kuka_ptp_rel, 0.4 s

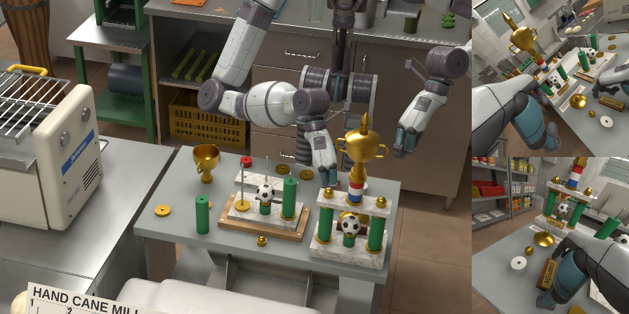R joints 34 21 -47 120 16 -82 52, 539 80 22, -5 26 -96, 98 18 0, 65, tips 21 0 153, 21 116 155, 9 55 93. L joints 71 72 -61 127 61 -65 38, 577 269 205, 0 0 -100, -94 33 0, 29, tips 24 -24 133, 24 -92 135, 9 -54 93. Torso joints 552. Base. Camera 2157 236 1273, -78 -22 -58, -27 96 0

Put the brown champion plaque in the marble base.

R: PTP_REL {A1 -6.03, A2 2.96, A3 6.90, A4 -1.20, A5 11.25, A6 15.19, A7 -0.40}
R: GRIP(65.6)
L: GRIP(29.8)
